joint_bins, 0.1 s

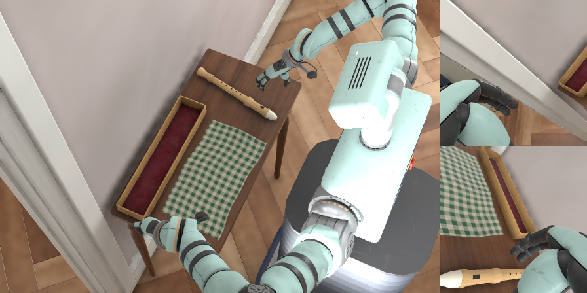R joints 22 84 -52 121 61 -33 29, 370 -304 147, -1 0 -100, 82 57 0, 64, tips 13 1 105, 18 77 106, 3 78 105. L joints -13 127 3 127 85 -32 62, 409 352 350, 1 0 -100, -99 10 -1, 64, tips 13 -1 105, 18 -77 106, 4 -78 105. Torso joints 303. Base. Camera 7 743 1797, 23 -42 -88, -90 -44 -2

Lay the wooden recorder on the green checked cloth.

143 123 116 115 159 131 90 175 128 125 128 128 133 128 128 133 128 149 131 93 137 108 143 129 140 128 125 128 128 131 128 128 131 128 128 128 128 128
